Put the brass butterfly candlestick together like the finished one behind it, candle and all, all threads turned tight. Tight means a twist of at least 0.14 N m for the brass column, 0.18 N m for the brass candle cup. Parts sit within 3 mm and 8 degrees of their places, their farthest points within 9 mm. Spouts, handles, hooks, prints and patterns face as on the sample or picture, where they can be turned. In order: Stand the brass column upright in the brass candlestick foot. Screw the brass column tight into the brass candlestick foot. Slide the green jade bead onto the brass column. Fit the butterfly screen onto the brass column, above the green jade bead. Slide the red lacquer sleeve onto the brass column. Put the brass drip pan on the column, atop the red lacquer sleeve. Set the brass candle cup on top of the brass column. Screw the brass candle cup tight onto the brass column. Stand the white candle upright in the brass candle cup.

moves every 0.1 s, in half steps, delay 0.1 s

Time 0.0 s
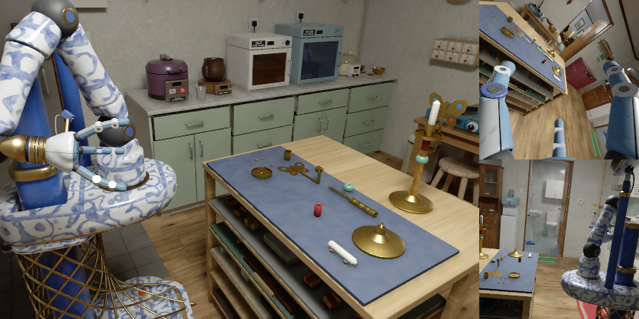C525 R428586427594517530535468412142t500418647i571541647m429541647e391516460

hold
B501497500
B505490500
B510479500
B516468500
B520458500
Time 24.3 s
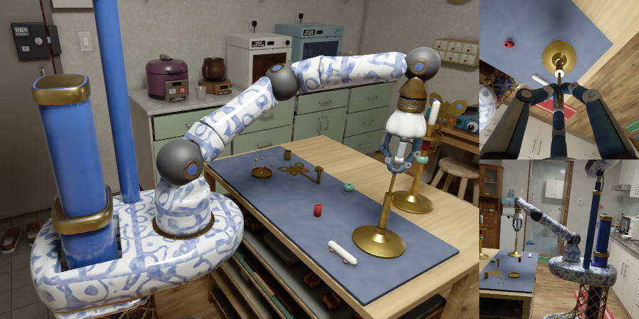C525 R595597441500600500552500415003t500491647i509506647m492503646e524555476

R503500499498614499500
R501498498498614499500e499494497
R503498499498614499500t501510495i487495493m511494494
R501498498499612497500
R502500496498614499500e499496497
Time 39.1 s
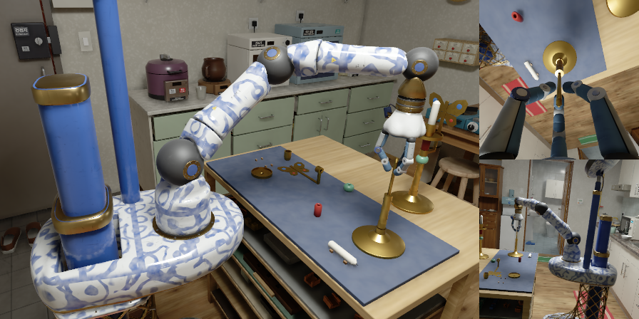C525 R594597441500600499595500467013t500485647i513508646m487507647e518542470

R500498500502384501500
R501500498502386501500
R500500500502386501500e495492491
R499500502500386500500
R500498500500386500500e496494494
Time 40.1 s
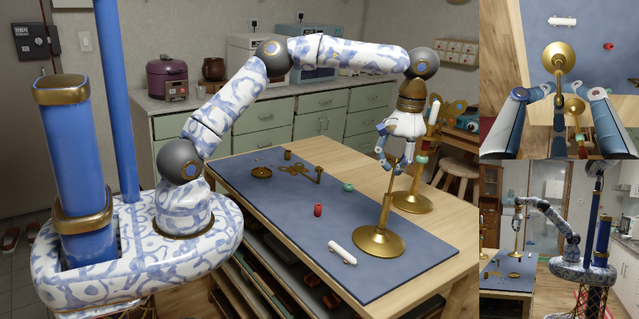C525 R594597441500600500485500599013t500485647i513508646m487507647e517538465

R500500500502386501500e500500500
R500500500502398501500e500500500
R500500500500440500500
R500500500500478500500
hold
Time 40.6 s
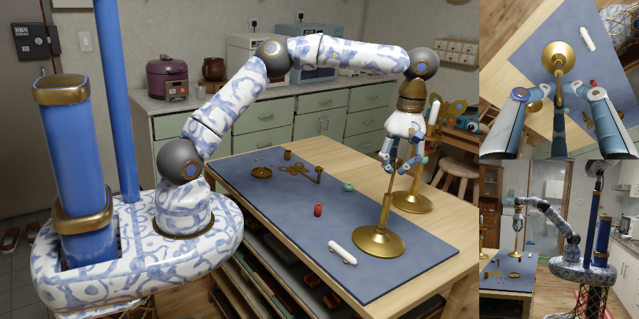C525 R595597441500600499420501560013t500485647i513508646m487507647e517538465

hold
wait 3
R499500502
hold
hold
hold
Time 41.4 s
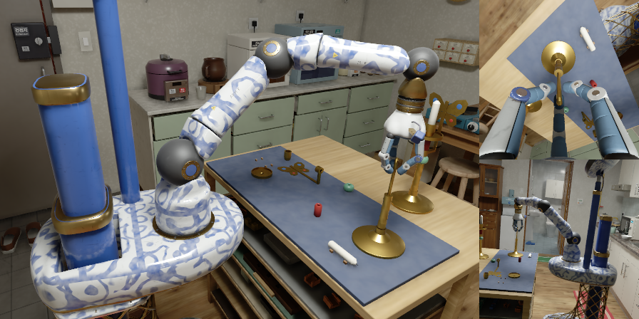C525 R595597441500600500420500560013t500485647i513508646m487507647e517538465

Rt500504500i497498500m503498500
R500500500t500505500i496498500m504498500
Rt500506500i496498500m504498500
Rt500501500i496498500m505498500
Ri500499500m505498500
Rm505497500
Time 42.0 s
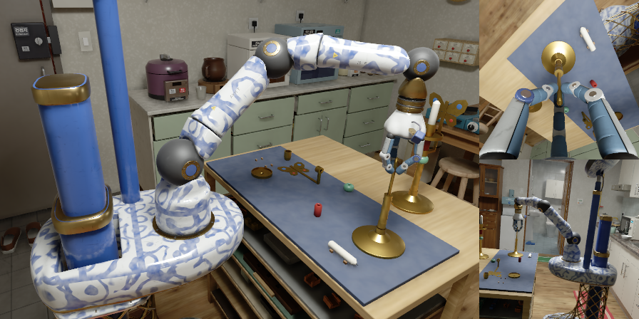C525 R595597441500600500420500560006t500489647i510506647m491505647e517538465

Rt500506498i496497498m503498498
Rt500509496i491495495m506496495
Rt500509496m506496495
Rm507496495
R499500502500514500500
R499500502500554500500
R500500500498590499500
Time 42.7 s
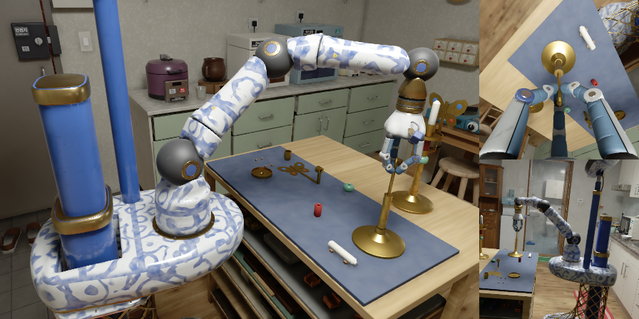C525 R595597441500600500425500566003t500490647i509505646m493504646e517538465

R500500500498608499500t500508496i491496495
R497500501498612499500t500509496i489495494m507494495
R497500501500612500500t500510495i488495493m508493494
R497498501500612500500
R499498502500610500500i489495494
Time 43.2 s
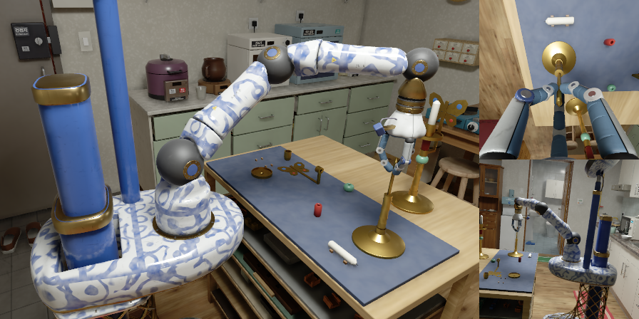C525 R595597441500600500512500599003t500490647i509505646m493504646e518542470

R499498502498610499500m509493494
R499498502498612499500
R499498502500612500500
R499498502500612500500
R499500502500612500500
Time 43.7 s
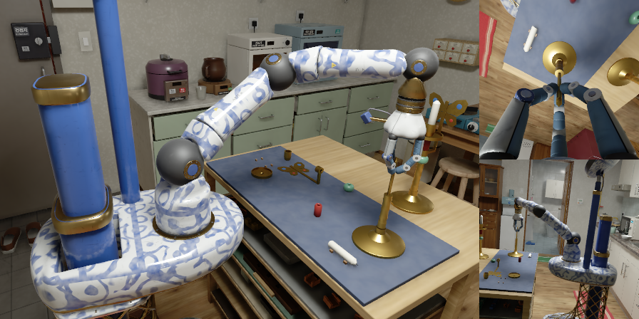C525 R595597441500600500590500544003t500490647i509505646m493504646e521547474

R499500502499610497500
R499498502499610497500e510524513
R500498504500610500500
R501500503500612500500
R499500502500612500500
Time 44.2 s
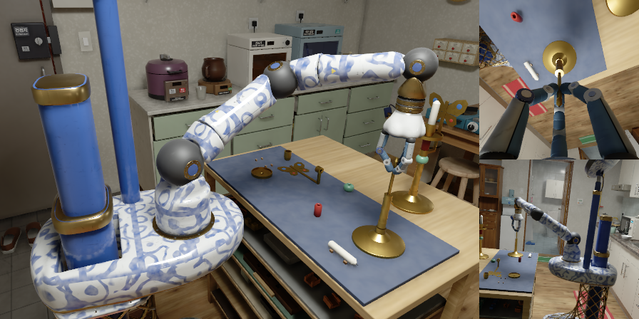C525 R594597441500600500586500448003t500490647i509505646m493505646e523553477

R499498502500610500500e497500501
R501498503500610500500
R501498503499612497500e497496501
R501498503498612499500
R499498502498610499500i488495494m509491494e498496499
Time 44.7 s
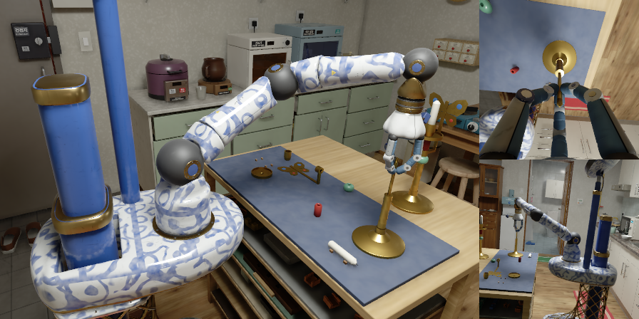C525 R594597441500600500503500400003t500491647i509505646m493505646e523555477

R502500501500612500500e497494497
R502498501501612498500
R502498501498612499500e500498500
R500498500498610499500
R500498500498610499500
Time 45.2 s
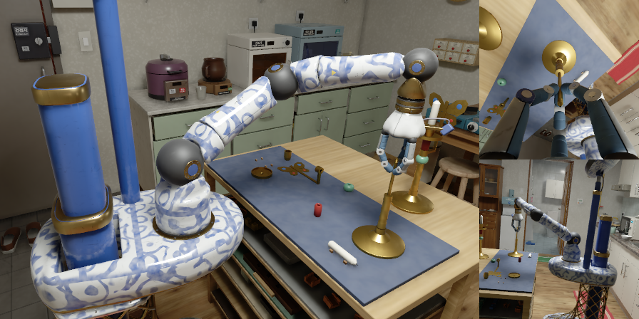C525 R594598441500600499418500443003t500491647i509506647m493505646e523555477

R500498500500612500500
R500498500500612500500
R500498500500598500500
R499498502500558500500
hold
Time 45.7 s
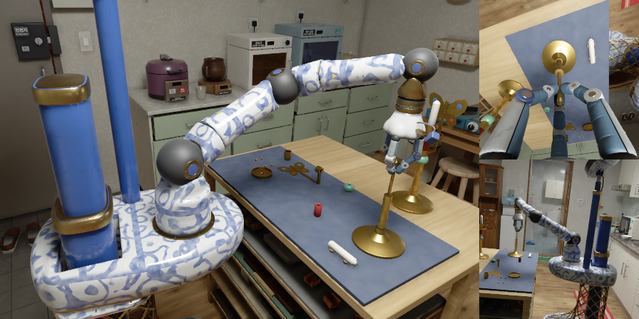C525 R594598441500600500405500532003t500491647i509506647m493504646e525558478

Rt501507497i490496495m506493496
R500498500500500500500t501507497m505494496
Rt501507497
Rt501507496
Rt501505498i494498497m503496498
Rt500501499i498499499m501499499
Rt500499500i501500500m499500500
Rt500498500i501501500m499501500
Rt500498500i501501500m498501500
Rt500498500i502502500m498501500
R498500499t500496500i503502500m496502500
hold
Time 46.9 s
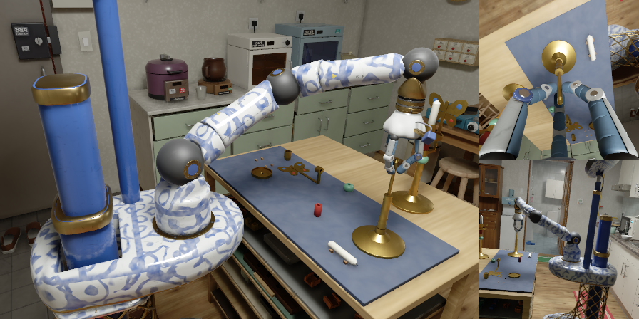C525 R594597441500600500406500535009t500487647i512507647m491506647e525558478

Ri500500499
Rt500500499m498501500
R500500500500486500500
R500500500500446500500
R500500500500410500500
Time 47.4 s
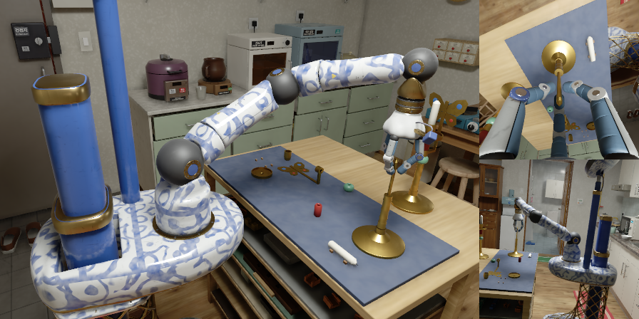C525 R594598441500600500404500527014t500485647i513508646m487508647e525558478

R500498500500392500500
R500498500500390500500
R500500500500388500500
R500500500502388501500
R500500500502388501500
